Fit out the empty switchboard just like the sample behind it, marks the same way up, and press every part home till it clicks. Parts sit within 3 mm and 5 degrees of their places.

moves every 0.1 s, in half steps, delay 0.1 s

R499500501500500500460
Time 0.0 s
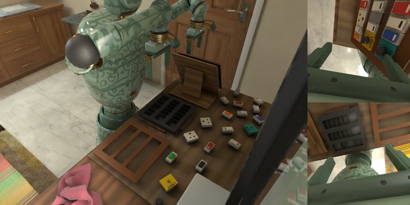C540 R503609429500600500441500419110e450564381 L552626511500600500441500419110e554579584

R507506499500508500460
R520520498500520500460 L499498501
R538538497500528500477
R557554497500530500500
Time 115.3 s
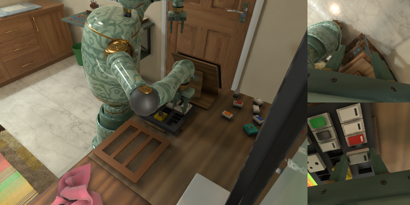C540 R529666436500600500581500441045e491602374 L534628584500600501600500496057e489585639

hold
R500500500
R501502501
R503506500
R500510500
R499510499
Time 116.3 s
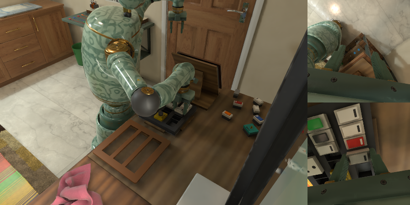C540 R529670436500600500581500441045e492604375 L534628584500600501600500496057e489585640

R499510499
R500510500
R500510500
R499512501
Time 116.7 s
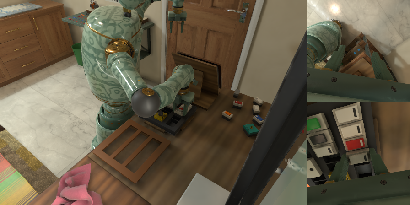C540 R529672436500600500581500441045e492604375 L534628584500600501600500496057e489585639

R499514501
R500514500
R500512500
R500516500
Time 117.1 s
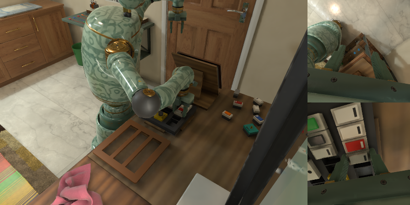C540 R529674436500600500581500441045e493605375 L534628584500600501600500496057e489585639

R500518500e504500502
R500520500
R500518500
R500524500
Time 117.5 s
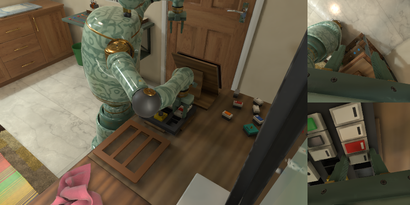C540 R529675436500600500581500441045e493605375 L534628584500600501600500496057e489585639

R500522500
R501500499
hold
hold
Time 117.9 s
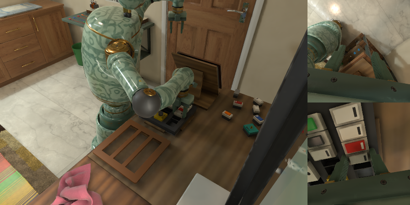C540 R529675436500600500581500441045e493605375 L534628584500600501600500496057e489585640

hold
hold
hold
R500500500
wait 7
R500500500500500500512
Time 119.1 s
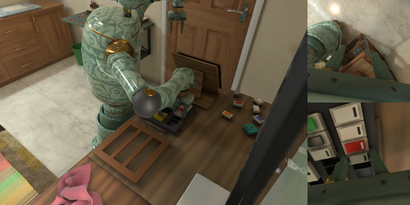C540 R529675436500600500581500441045e493605375 L534628584500600501600500496057e489585639

hold
hold
hold
R497496500
R499482499
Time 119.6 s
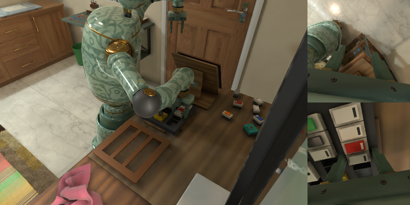C540 R529675436500600500581500441057e493605375 L534628584500600501600500496057e489585639

R504466499501496499500
R524452500503482497500
R548448496503464494500
R579458495505442487500
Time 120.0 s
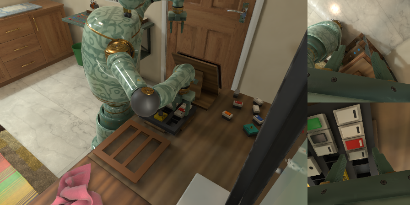C540 R531669435501600501584500445057e492603375 L534628584500600501600500496057e489585639

R599474493505426485500
R608484493504420480500
R611486493501420477500e533488518
R611488493498420474500e535488520
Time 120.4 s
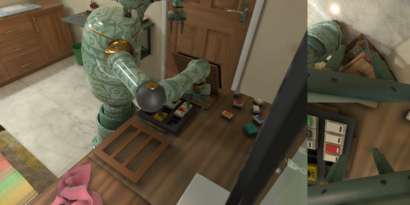C540 R550663434509599507599492491057e497600377 L534628584500600501600500496057e489585639

R608492493494420473500e537494523
R608496493491420473500e540498526
R608496493490422471500
R608496493487422468500
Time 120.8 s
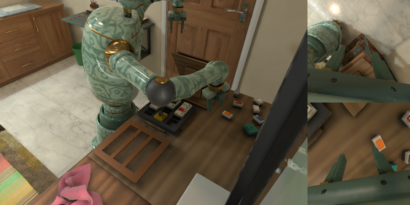C540 R573661432520597512585477548057e505599382 L534628584500600501600500496057e489585640

R605498493486424467500
R602502493482426465500
R602504493477426464500
R601508494473428462500
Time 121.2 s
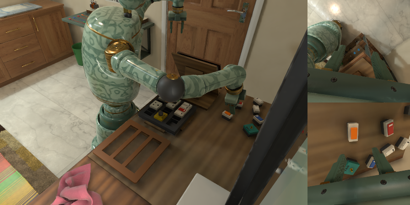C540 R595661431532593517540470587057e514600389 L534628584500600501600500496057e489585640

R599510495473432462500
R594514495472436463500
R584518493472444466500
R563526494477458472500
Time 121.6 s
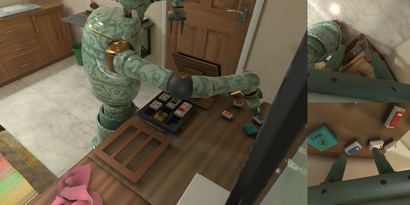C540 R616663430545587520485485598057e522605398 L534628584500600501600500496057e489585640

R541530497485472481500
R521528497492486488500
R509522498
R500512500499500499500
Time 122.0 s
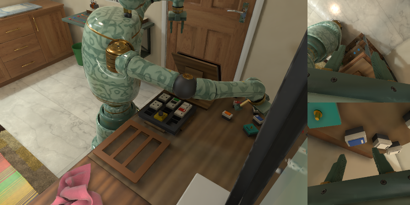C540 R626669429552583522462500592057e527611405 L534628584500600501600500496057e489585640

R499504501
hold
hold
R499512501
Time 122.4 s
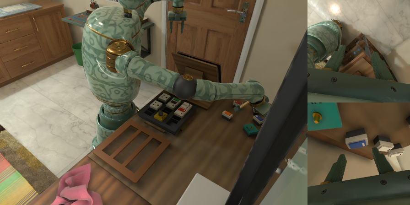C540 R626670429553582521461501592057e527611405 L534628584500600501600500496057e489585640

R497526503501498499500
R497530503
R497528500500500500500
R499518499
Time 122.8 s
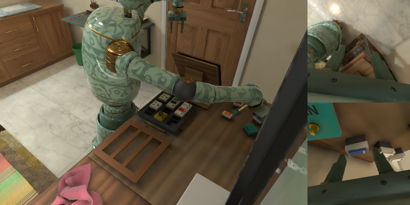C540 R626675429553582522461500592057e527614406 L534628584500600501600500496057e489585640

R500512500
hold
hold
hold
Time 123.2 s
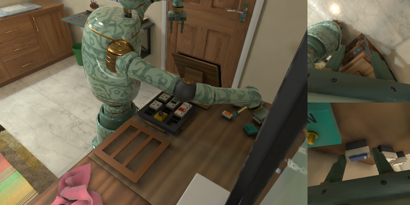C540 R626678429553582522461500592057e527616407 L534628584500600501600500496057e489585640

R499498499500500500460
R499498499500500500460
R497498500500500500460
R499498501500500500490
R500490500500500500490
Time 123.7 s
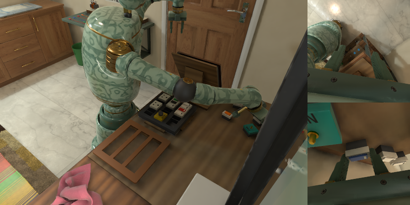C540 R626678429553582522461500592045e527616407 L534628584500600501600500496057e489585640

R500478500501502501490
R486460499504512507500
R465446497508526517500
R438442492512544530500
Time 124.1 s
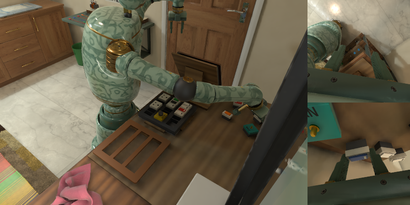C540 R625674429552583521464499593045e527613405 L535628584500600501600500496057e489585640

R415448491514560539500e477436464
R400458489514574542500e472436463
R393472487513578540500
R389484486508580539500
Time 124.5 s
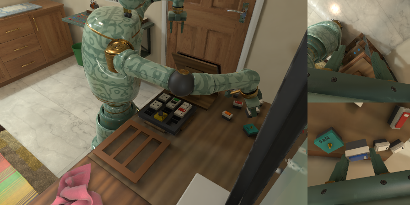C540 R610663427538592511506486599045e521600397 L534628584500600501600500496057e489585639

R386490486504582537500
R382492490500584533500
R380496491495584530500
R377496491489586526500
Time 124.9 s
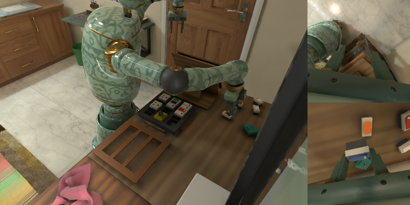C540 R586660425518598498564490576045e514594390 L534628584500600501600500496057e489585639

R376496492485586522500
R373494492482586519500
R372494491481584515500e470488479
R373494492475582512500
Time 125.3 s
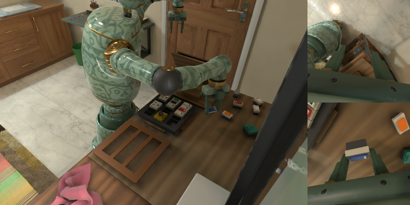C540 R561659423498599484597506525045e508591385 L534628584500600501600500496057e489585639

R374496499468580510500
R386500512461574508500
R407506526456564508500
R429516530457550507500
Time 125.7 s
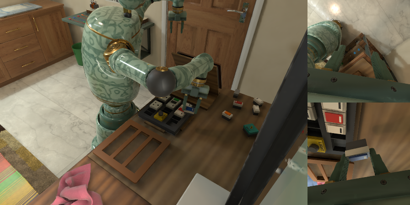C540 R535658423480593470594510467045e505590383 L534628584500600501600500496057e489585639

R454524526464534506500
R471528519477520505500
R487526509490508501500
R496518501
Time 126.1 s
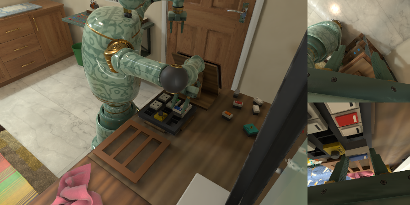C540 R525663429466582454581501442045e516593391 L534628584500600501600500496057e489585639

hold
hold
hold
R499500501
R499506501
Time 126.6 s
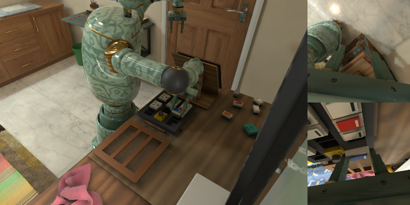C540 R524665429466582454581500441045e516595392 L534628584500600501600500496057e489585639

R499510501
R500510500
R499510499
R499510499
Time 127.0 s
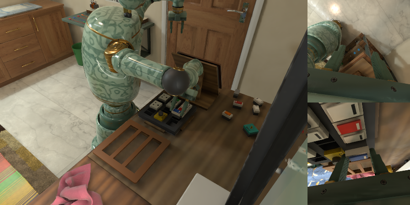C540 R524667429466582454581500441045e517596392 L534628584500600501600500496057e489585639

R500512500
R500510500
R499510501500498500500
R499510501
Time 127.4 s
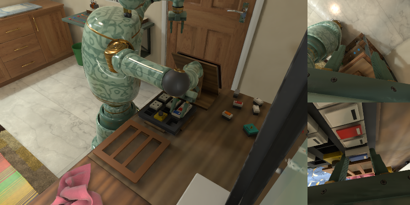C540 R524669429466582453581500441045e517598392 L534628584500600501600500496057e489585639

R500512500
R500512500
R500514500
R501514501
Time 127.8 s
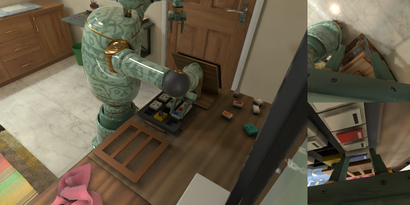C540 R524672429466581453581500442045e518599392 L534628584500600501600500496057e489585639

R501512501
R501514501
R500518500
R500518500
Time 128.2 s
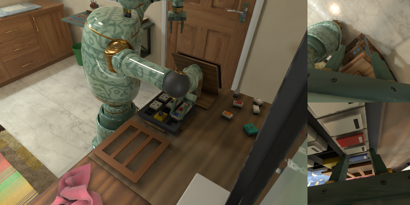C540 R524673429466581452581500442045e518600393 L534628584500600501600500496057e489585639

R500518500
R500524500
R500500500501500499500
hold
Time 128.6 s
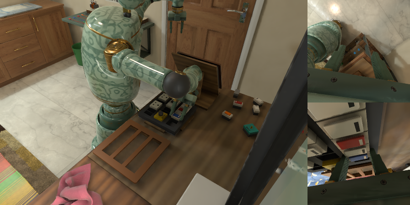C540 R524674429466581452581500442045e518601393 L534628584500600501600500496057e489585639

hold
hold
hold
R501500501
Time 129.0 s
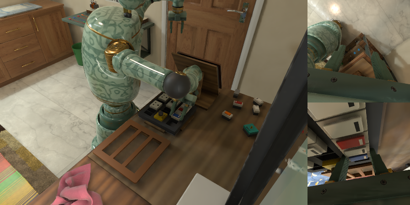C540 R524674429466581452581500442045e518601393 L534628584500600501600500496057e489585640

R500500500500500500500
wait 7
R500500500500500500512 L488500514
R500496500 L475500529
R500482500 L464500541
R500464500503500497500 L460500548
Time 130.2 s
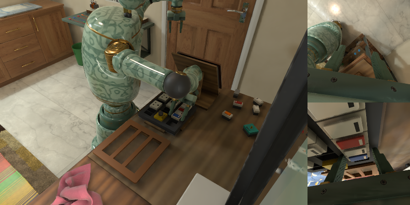C540 R524674429466581452581500442057e518600393 L532628587500600501600500496057e486588641

R500454500518500487500 L457500551
R503452497536500475500 L458500552
R510460488550500465500 L460498548
R519468480554500461500 L463498542
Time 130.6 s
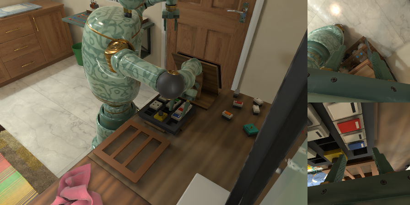C540 R525665429474589464581500442057e509597385 L524628597500600501600500496057e474599645

R519484480547500465500 L472500531
R516496482535500473500 L482500522
R510502491520500484500e451512485 L491500511e482496501
hold
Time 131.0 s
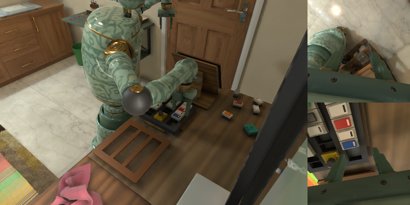C540 R528661425498600496581500442057e484600371 L518628604500600501600500496057e467607645

L500500500
hold
hold
hold
L499500501
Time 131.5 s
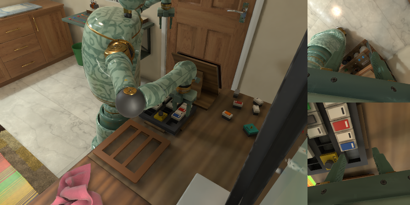C540 R529661424500600499581499442057e481601371 L517628605500600501600500496057e466605645

R499502501501500501500
L499500501
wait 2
B500500498
B500502493
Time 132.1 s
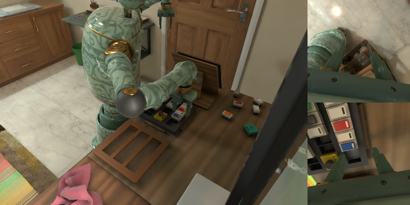C540 R529662425500600500581500442057e481601371 L517628605500600501600500496057e466605645

B500503484
B500505475
B500507467
B500508459
